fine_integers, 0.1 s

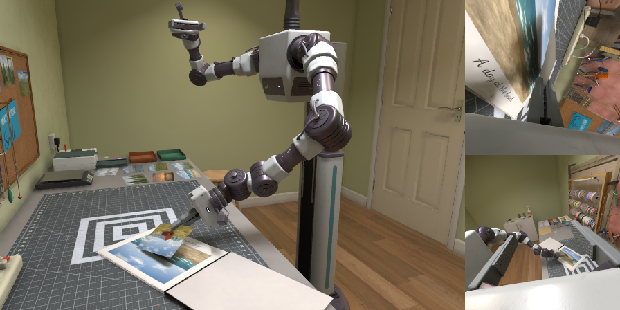R 439 -95 662, 7 99 -7, 100 -7 4, 104. L 597 352 55, 88 5 -48, 48 2 88, 1. Camera 718 1201 455, -32 -92 -22, -94 33 0
43930,-9461,66178,-12942,-12612,-12553,10400,59698,35186,5533,15312,16122,9602,147

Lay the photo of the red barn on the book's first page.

43927,-9462,66176,-12928,-12617,-12563,10400,60563,35883,3436,15336,16142,9598,0
